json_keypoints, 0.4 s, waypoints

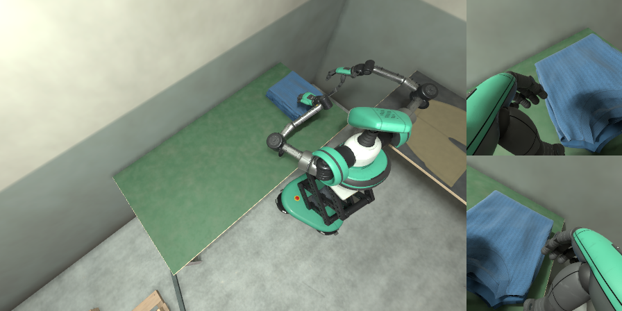R 508 -250 237, 5 24 -97, 98 18 10, 69, tips 15 5 125, 21 89 126, 4 89 125, -13 90 122, -28 92 108. L 467 -21 229, 13 -23 -96, -98 -18 -9, 69, tips 15 -5 124, 21 -89 125, 4 -89 125, -13 -90 122, -28 -91 109. Base. Camera -84 777 1366, 38 -17 -91, -49 -87 -4
{"right": {"points": [501.9, -278.7, 353.3, 464.4, -258.5, 232.6, 551.9, -242.4, 241.2], "thumb": [15.1, 4.7, 124.7], "index": [21.1, 89.0, 125.6], "middle": [3.6, 89.1, 125.4], "ring": [-12.6, 89.7, 121.8], "little": [-27.8, 91.6, 108.3]}, "left": {"points": [451.7, 6.6, 345.0, 423.4, -29.2, 225.3, 511.0, -13.5, 233.3], "thumb": [14.8, -4.6, 124.4], "index": [21.4, -88.9, 125.3], "middle": [3.6, -89.0, 125.2], "ring": [-12.6, -89.6, 121.7], "little": [-27.7, -91.2, 108.5]}, "base": [0.0, 0.0, 0.000]}

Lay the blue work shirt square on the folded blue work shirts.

{"done": true}
